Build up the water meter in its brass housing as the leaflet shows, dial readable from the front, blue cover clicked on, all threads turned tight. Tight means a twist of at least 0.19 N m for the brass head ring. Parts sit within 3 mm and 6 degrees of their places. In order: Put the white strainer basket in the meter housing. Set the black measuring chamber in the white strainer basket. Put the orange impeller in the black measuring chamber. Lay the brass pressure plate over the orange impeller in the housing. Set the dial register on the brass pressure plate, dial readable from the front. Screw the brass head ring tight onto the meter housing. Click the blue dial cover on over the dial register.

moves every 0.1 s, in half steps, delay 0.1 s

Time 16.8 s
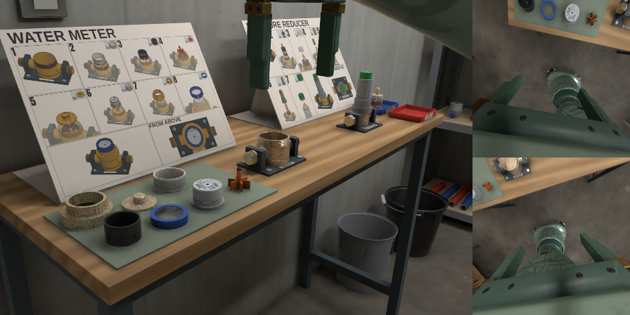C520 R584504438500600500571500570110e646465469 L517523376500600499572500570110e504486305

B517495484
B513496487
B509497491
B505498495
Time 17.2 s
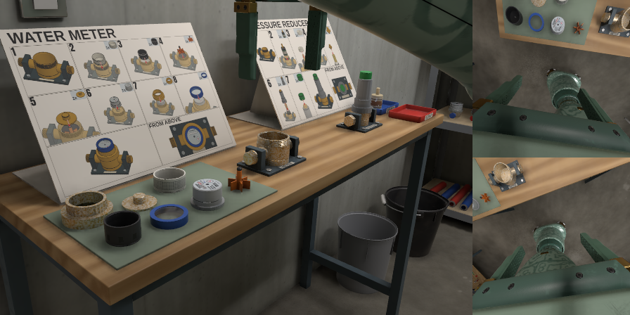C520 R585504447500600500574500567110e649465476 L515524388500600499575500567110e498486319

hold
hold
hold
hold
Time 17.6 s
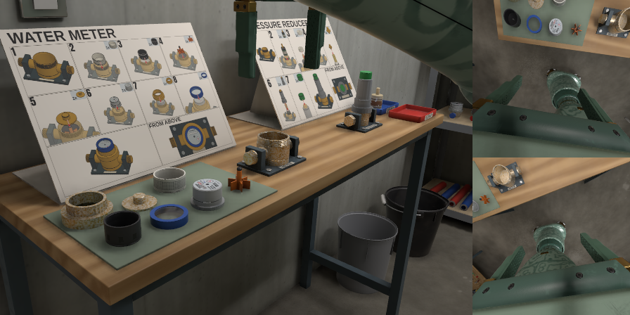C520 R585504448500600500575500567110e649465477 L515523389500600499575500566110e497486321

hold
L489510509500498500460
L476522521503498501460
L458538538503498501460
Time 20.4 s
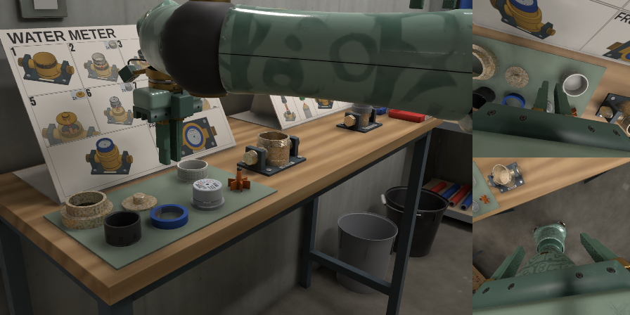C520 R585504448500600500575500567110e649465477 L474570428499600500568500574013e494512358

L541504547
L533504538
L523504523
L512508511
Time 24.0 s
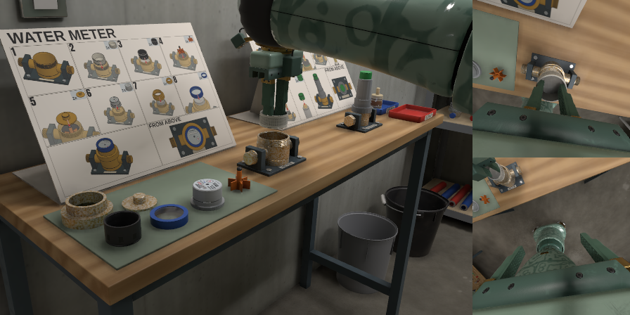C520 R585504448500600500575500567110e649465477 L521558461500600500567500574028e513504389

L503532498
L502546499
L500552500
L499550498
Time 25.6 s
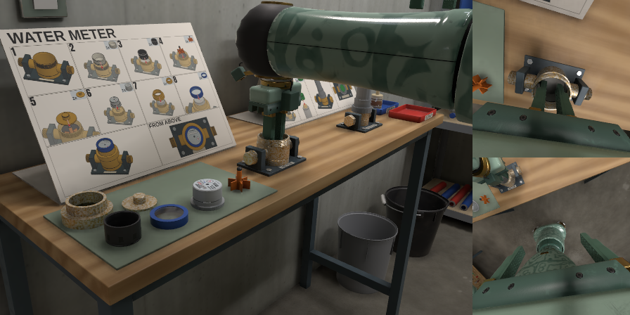C520 R585504448500600500575500567110e649465477 L521574461500600500567500574018e512513389

L500480500
L498458497
L491436487
L482426473
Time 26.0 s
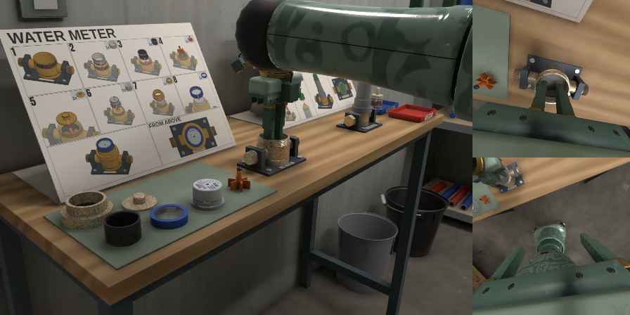C520 R585504448500600500575500567110e649465477 L521568460500600500567500574018e512511389

L463450448
L447482424500500500495
L440504417
L437510417
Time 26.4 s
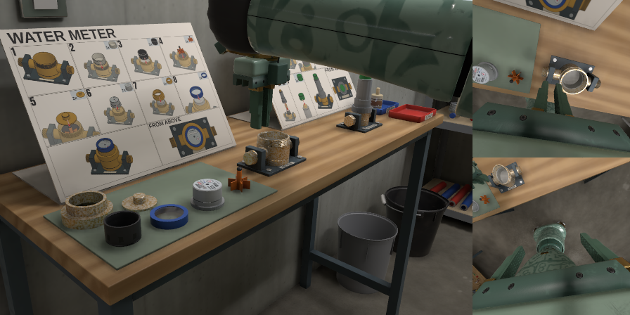C520 R585504448500600500575500567110e649465477 L512560448499600501567500574013e504505378

L437512417
L439512416497498499500
L438514414
L439514416
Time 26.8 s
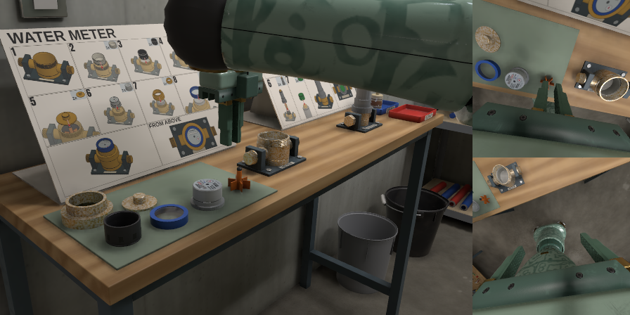C520 R585504448500600500575500567110e649465477 L498562430499600501567500574013e495506359

L439512418
L439512418
L440512417
L439512416
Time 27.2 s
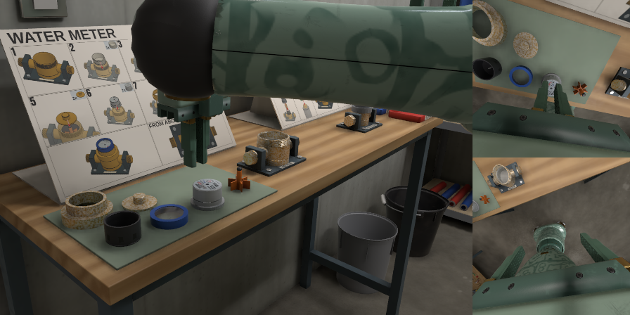C520 R585504448500600500575500567110e649465477 L484565412500600500567500574013e491509341

L437510417500500500500
L439510418
L442512421
L448510429
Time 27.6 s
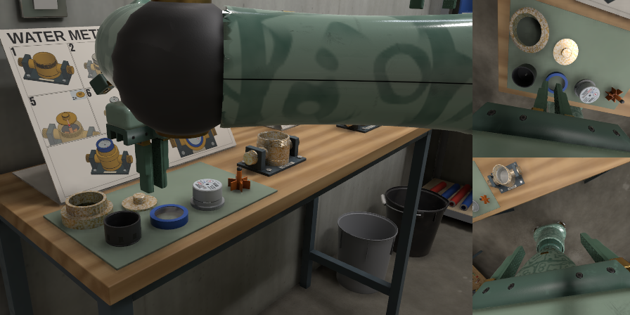C520 R585504448500600500575500567110e649465477 L470568393500600501567500574013e492512325

L461506449
L476504468
L490500485
hold
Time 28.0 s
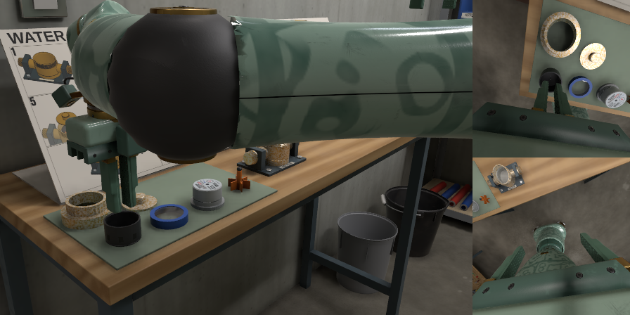C520 R585504448500600500575500567110e649465477 L463569383500600500567500574013e493513317

hold
hold
hold
L503510501
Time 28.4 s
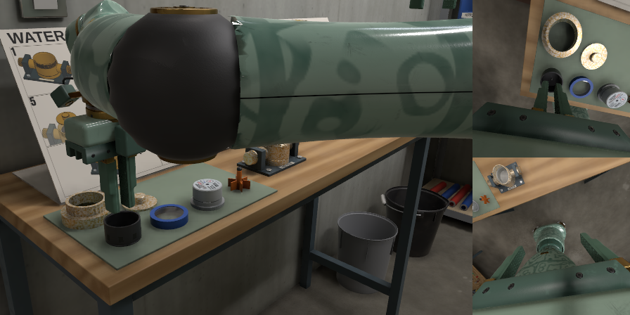C520 R585504448500600500575500567110e649465477 L463569383500600500567500574013e493513317

L503522501
L503532501
L502536499
L500528500
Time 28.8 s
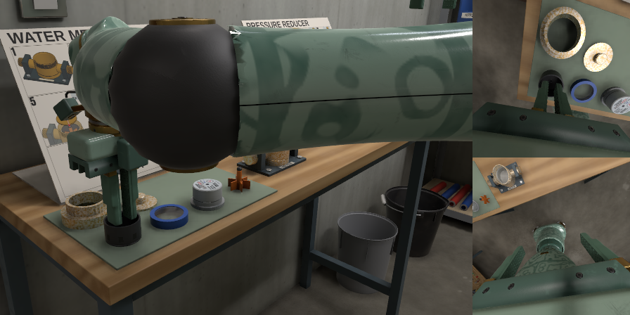C520 R585504448500600500575500567110e649465477 L463575383500600500567500574013e493515317

L500516500
L502508499
L502502499500500500510
hold
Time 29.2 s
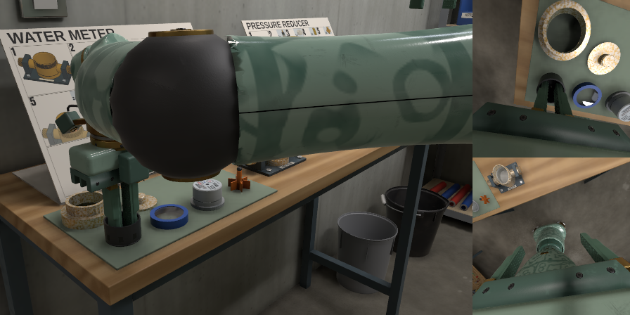C520 R585504448500600500575500567110e649465477 L463579383500600500567500574013e493517317

hold
hold
hold
hold
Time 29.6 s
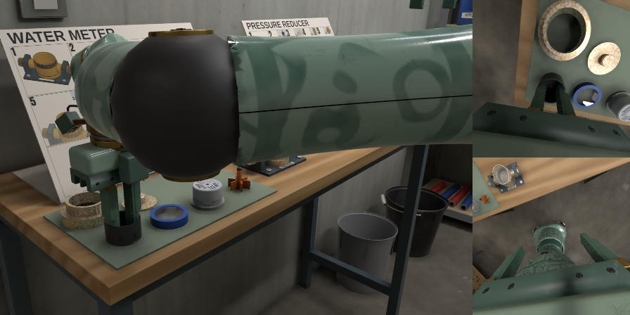C520 R585504448500600500575500567110e649465477 L463578383500600500567500574020e493517317

L500480500
L503458501
L512434511
L522420526e497464517
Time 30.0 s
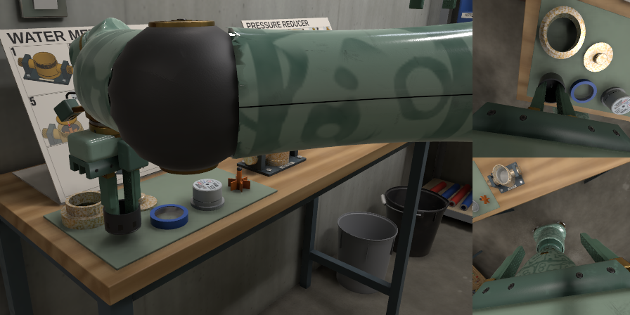C520 R585504448500600500575500567110e649465477 L464572384500600500567500574020e493515317

L538436549
L553460568
L560484580
L561494582
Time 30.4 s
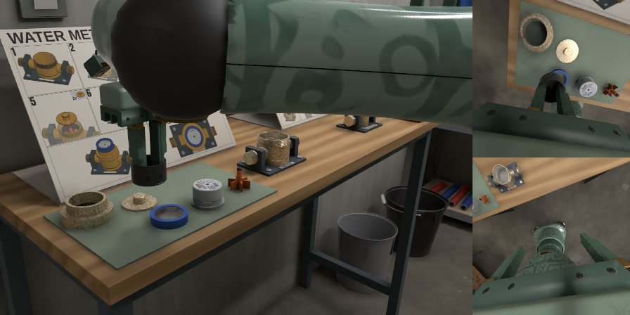C520 R585504448500600500575500567110e649465477 L473561396500600500567500574020e492509324

L563500581
L563500581
L563500583
L563500583
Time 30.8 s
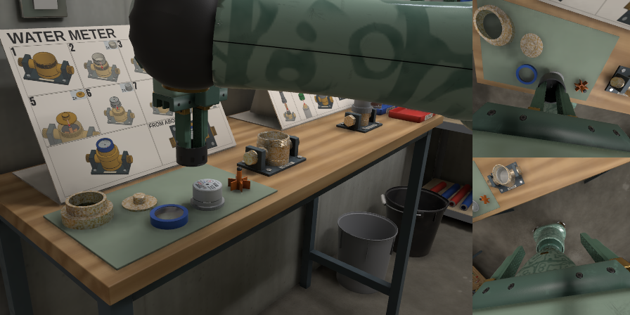C520 R585504448500600500575500567110e649465477 L486561414500600500567500574020e491507340

L563498581
L563498581
L561498582
L563500583
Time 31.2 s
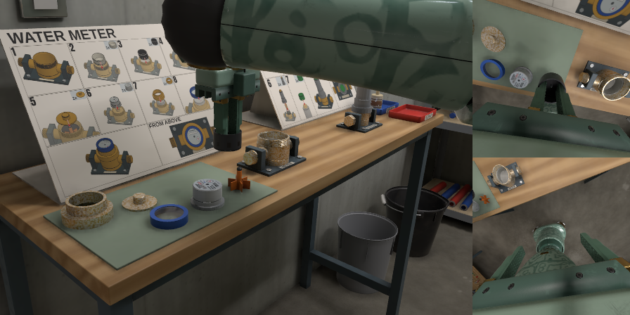C520 R585504448500600500575500567110e649465477 L500561433500600500567500574020e495506358

L561500582
L563500581
L561498577
L554498570
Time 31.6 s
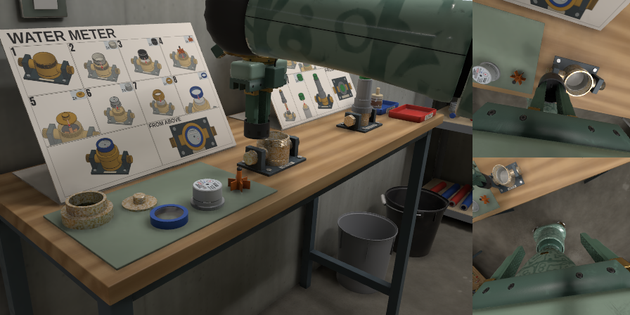C520 R585504448500600500575500567110e649465477 L514561451500600499567500574020e503505377

L539500551
L523500531
L509498513
hold
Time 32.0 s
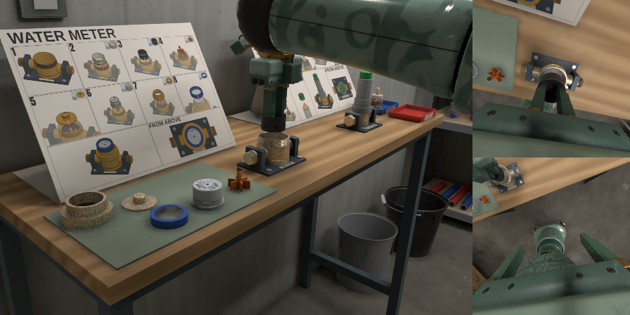C520 R585504448500600500575500567110e649465477 L521561461500600500567500574020e512505389

hold
hold
L502510499
L502524499
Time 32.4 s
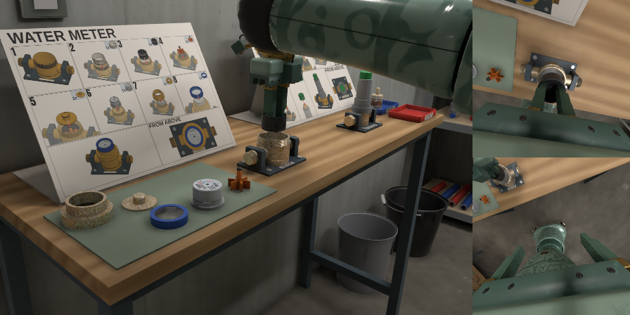C520 R585504448500600500575500567110e649465477 L521561461500600500567500574020e513505389

L502532499
L500534500
L500536500
L499534498
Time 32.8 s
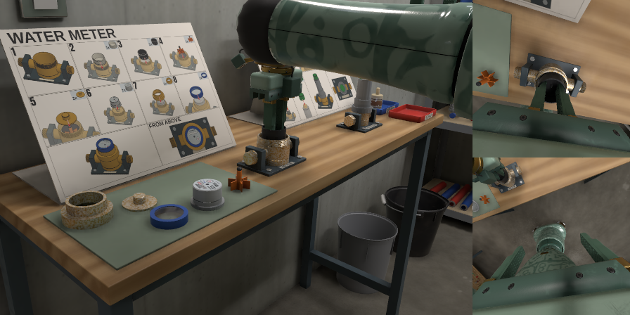C520 R585504448500600500575500567110e649465477 L521569461500600500567500574020e512509389

L501526497
L502518499
L500510500
L500506500
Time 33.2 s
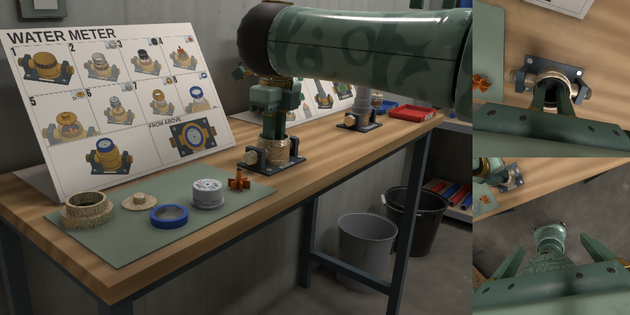C520 R585504448500600500575500567110e649465477 L521574461500600500567500574020e512513389

hold
hold
L502500499500500500492
hold
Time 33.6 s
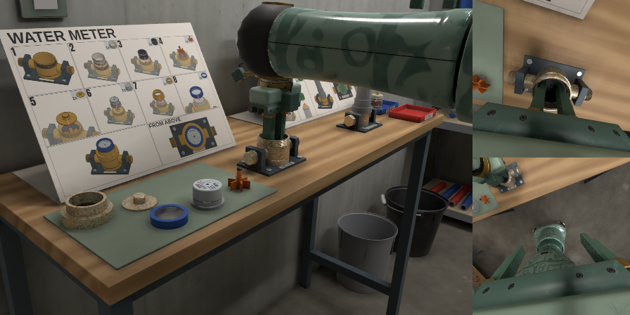C520 R585504448500600500575500567110e649465477 L521575461500600500567500574020e512513389

hold
hold
hold
hold
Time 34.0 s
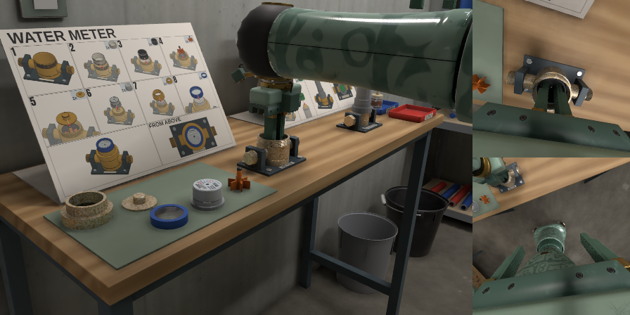C520 R585504448500600500575500567110e649465477 L521575461500600500567500574012e512513389

hold
hold
L499480498
L499460496
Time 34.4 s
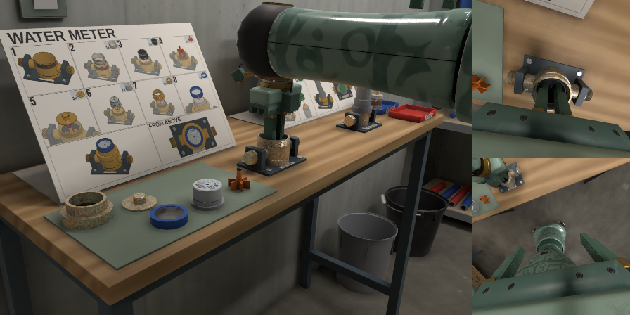C520 R585504448500600500575500567110e649465477 L521574461500600500567500574012e512513389

L497438488
L490428473
L473454446
L460492421500500500512
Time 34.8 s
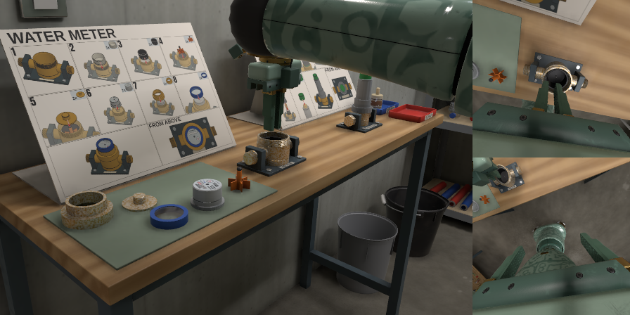C520 R586504448500600500575500567110e649465477 L519561457500600501567500574012e510506386

L453516411
L454524408
L457524413
L461522423
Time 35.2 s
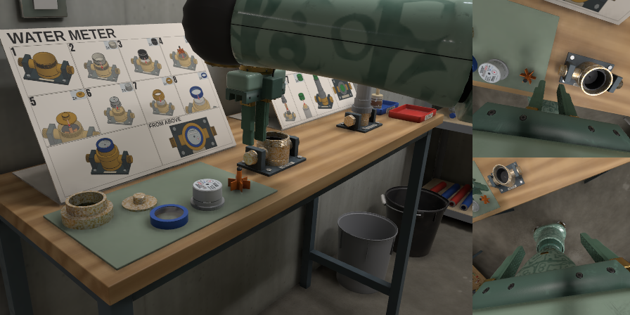C520 R585504448500600500575500567110e649465477 L509564438500600501567499574024e498506368

L471518442
L484512465
L493504483
hold
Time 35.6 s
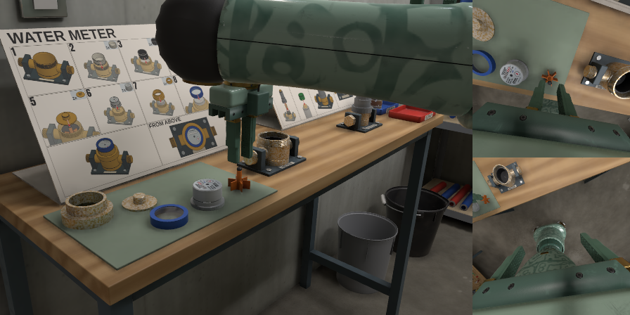C520 R585504448500600500575500567110e649465477 L504568427500600501567500574024e494509355

hold
hold
L502508499
L502518499
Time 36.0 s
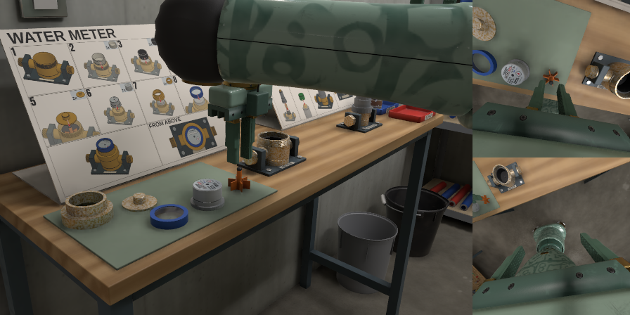C520 R585504448500600500575500567110e649465477 L504568427500600501567500574024e494509355

L501528497
L500530500
L500524500
L502514499
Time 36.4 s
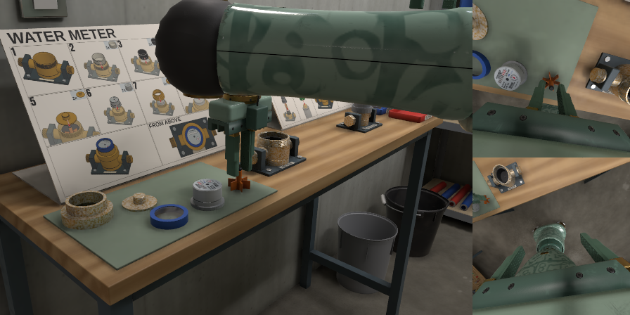C520 R585504448500600500575500567110e649465477 L504574427500600500567500574024e493512355

L501508497
hold
L500500500
L500500500500502500483
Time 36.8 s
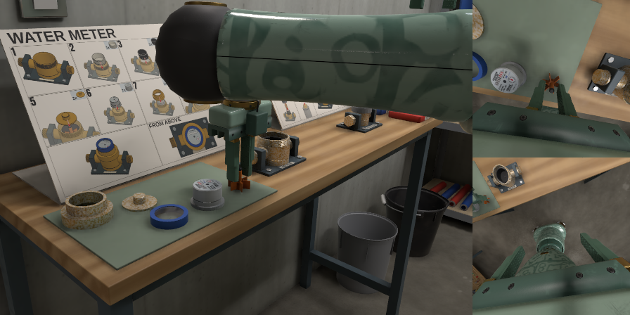C520 R585504448500600500575500567110e649465477 L504576426500600500567500574024e493513355

hold
L502498499
hold
L502498499500500500497
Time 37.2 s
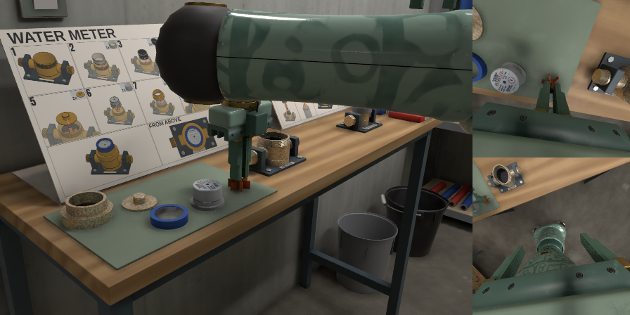C520 R585504448500600500575500567110e649465477 L504576427500600500567500574008e493513355

hold
hold
L500480500
L502460503
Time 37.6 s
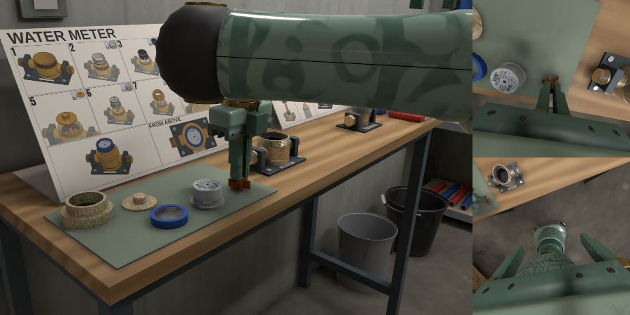C520 R585504448500600500575500567110e649465477 L504575426500600500567500574008e493513355

L509436513
L516422528
L530436552
L539460573
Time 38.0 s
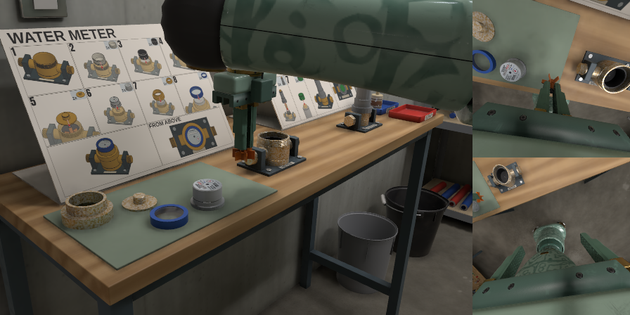C520 R585504448500600500575500567110e649465477 L506561431500600501567500574008e495506358

L545482586
L547496589
L544500584
L541500576
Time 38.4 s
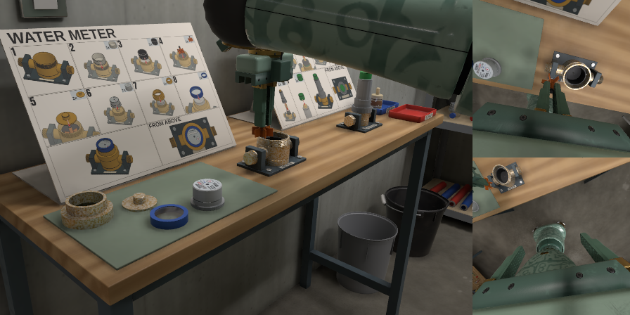C520 R585504448500600500575500567110e649465477 L516558450500600500567500574008e503503376

L530502557
L518502534
L507500514
hold
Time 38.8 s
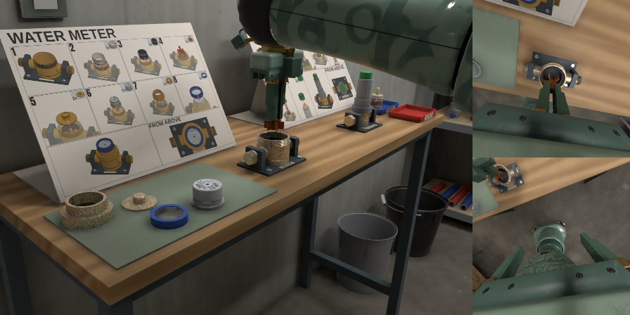C520 R585504448500600500575500567110e649465477 L521558461500600500568500574008e513503388

hold
L500510500
L500522500
L498530501
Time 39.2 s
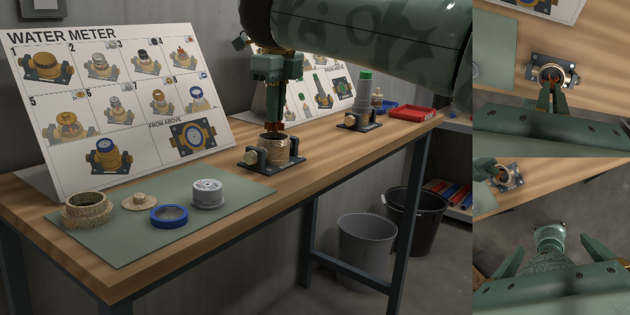C520 R585504448500600500575500567110e649465477 L521560461500600500568500574008e513504389

L500532500
L502534499
L502532499
L499526498
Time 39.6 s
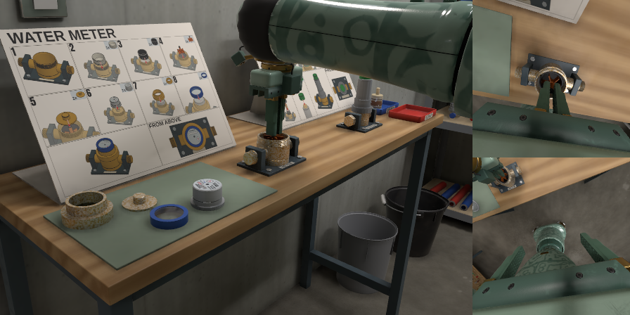C520 R585504448500600500575500567110e649465477 L521567461500600500567500574008e513508389

L500516500
L500510500
L502506499
hold
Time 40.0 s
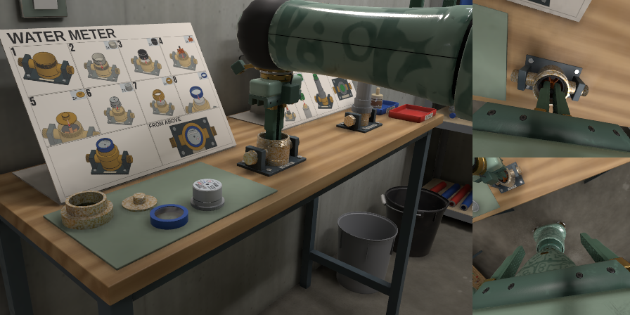C520 R585504448500600500575500567110e649465477 L521571461500600500568500574008e513511389

hold
hold
L499500498500500500507
hold
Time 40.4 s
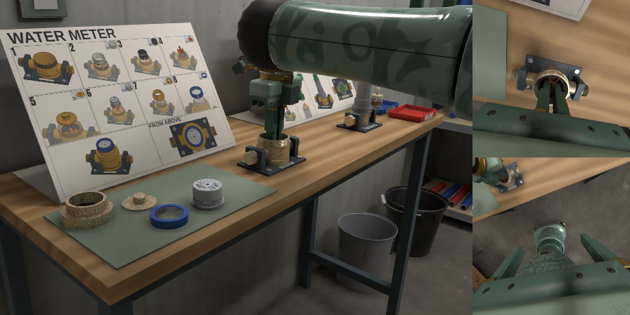C520 R585504448500600500575500567110e649465477 L521571461500600500568500574010e512511389

hold
hold
hold
hold
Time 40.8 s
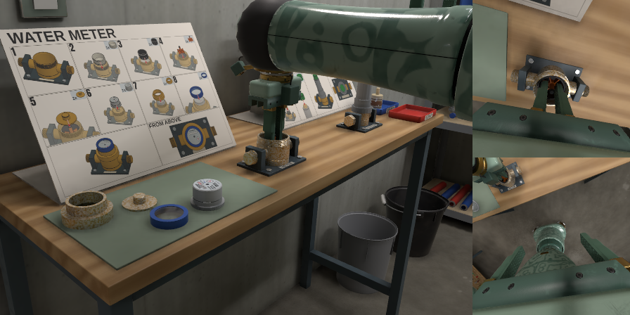C520 R585504448500600500575500567110e649465477 L521571461500600500568500574015e512511389

L502478499
L501456497
L486438486
L468434471500500500519
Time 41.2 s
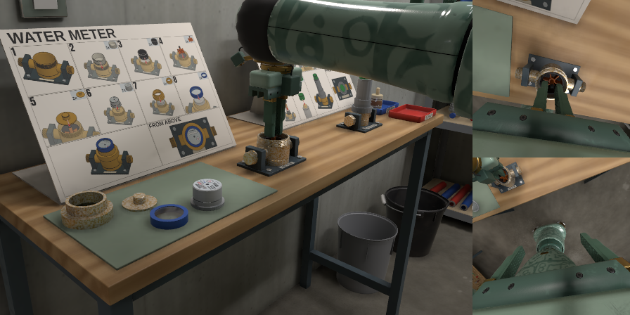C520 R585504448500600500575500567110e649465477 L521565461500600500568500574015e512509389

L448460451
L431492436
L422510429
L422518429
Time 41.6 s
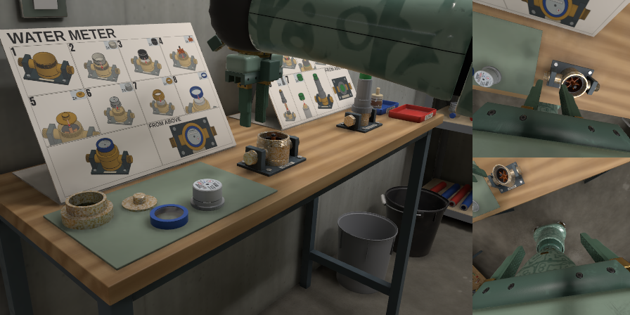C520 R585504448500600500575500567110e649465477 L508559449500600501567500574034e504504378

L422518429
L422518429
L422518429
L422518429
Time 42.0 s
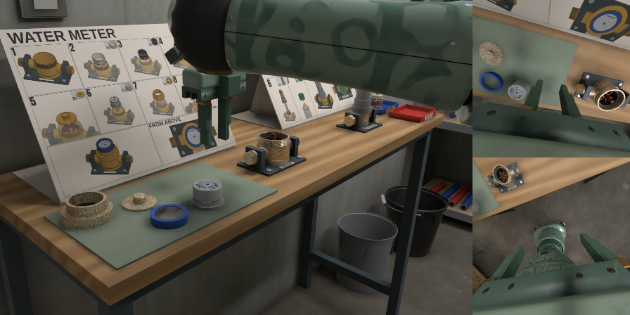C520 R585504448500600500575500567110e649465477 L490563434500600501567499574034e496508363

L424518428
L425516430
L426516432
L430514438
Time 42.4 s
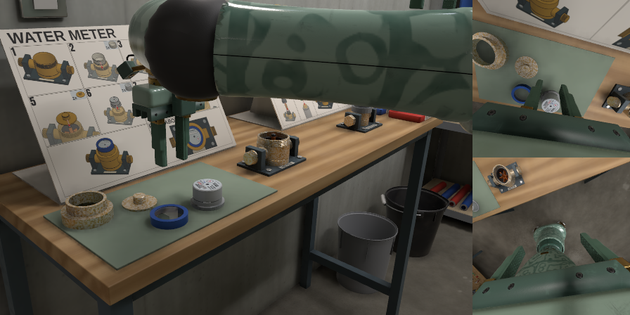C520 R585504448500600500575500567110e649465477 L473567418500600501568500574034e492511349

L450510457
L470506472
L487502487
L497500495
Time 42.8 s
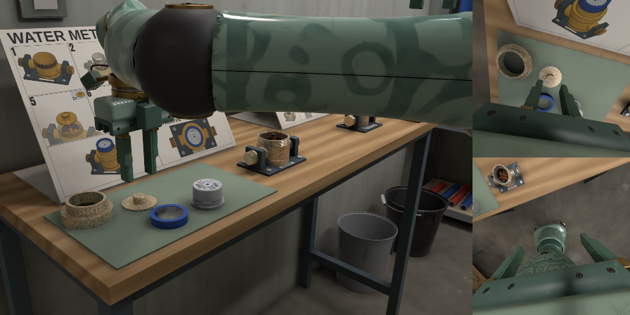C520 R585504448500600500575500567110e649465477 L463569409500600500567500574034e491513343

hold
hold
hold
hold
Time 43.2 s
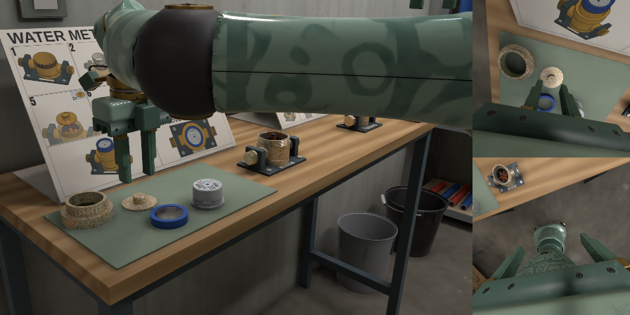C520 R585504448500600500575500567110e649465477 L463569409500600500567500574034e491513342

L503498501
hold
hold
hold
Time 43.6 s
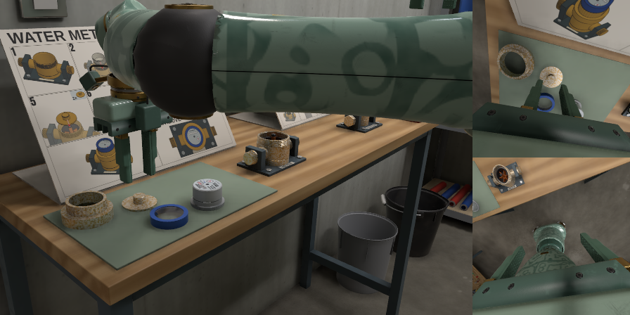C520 R585504448500600500575500567110e649465477 L463569409500600500567500574034e491513342

L500510500
L502522499
L502528499
L500528500
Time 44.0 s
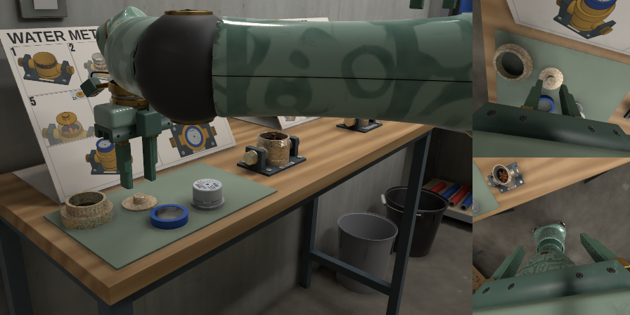C520 R585504448500600500575500567110e649465477 L464573409500600500567500574034e491515342

L500526500
L502526499
L502520499
L502514499
